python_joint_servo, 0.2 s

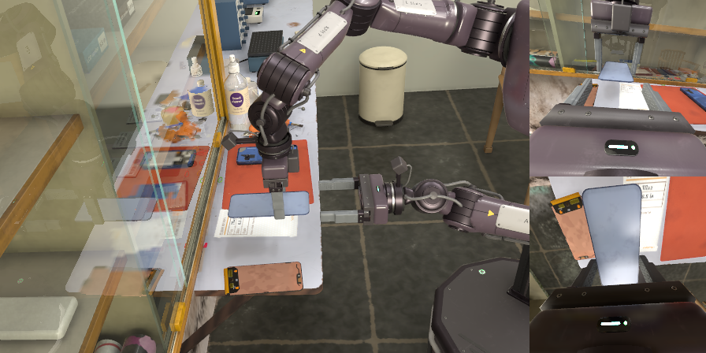R joints 112 35 -123 63 -81 25 158, 598 -333 870, -1 0 -100, -70 -72 0, 77. L joints 45 2 -88 82 31 -22 41, 530 -271 861, 72 -70 0, -70 -72 0, 92. Torso joints 593. Camera 1150 344 1555, -50 -65 -58, -75 66 -9
right.servo_j([1.962, 0.615, -2.145, 1.093, -1.420, 0.440, 2.757])
right.gripper.move(0.077)
left.servo_j([0.794, 0.033, -1.539, 1.431, 0.549, -0.386, 0.721])
left.gripper.move(0.092)
torso.move(0.593)

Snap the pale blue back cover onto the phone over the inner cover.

right.servo_j([1.966, 0.615, -2.146, 1.091, -1.423, 0.442, 2.756])
right.gripper.move(0.072)
left.servo_j([0.818, 0.012, -1.547, 1.396, 0.541, -0.387, 0.751])
torso.move(0.592)
